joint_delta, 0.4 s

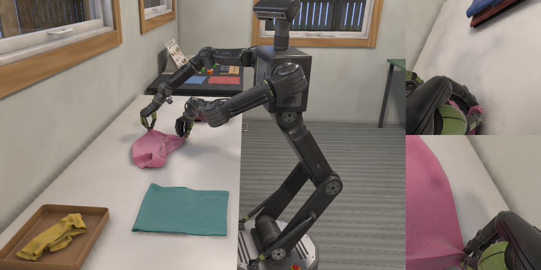R joints 88 43 -124 68 96 -20 4, 619 -309 834, 3 -5 -100, 92 38 0, 0, tips 19 34 124, 21 51 126, 5 43 123, -13 47 122, -28 49 109. L joints 65 -1 -94 78 51 -48 17, 423 -191 828, 8 4 -100, -34 94 1, 0, tips 17 -50 122, 22 -66 125, 5 -64 125, -13 -59 122, -27 -62 109. Torso joints 449. Base. Camera 536 1527 1534, -11 -92 -38, -99 11 0

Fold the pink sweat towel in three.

R533524522542461456532500t502537481i497477488m500494497r500500500l500500500 L530503520528522462505500t503473483i499520493m500510496r500500500l500500500 B500500500
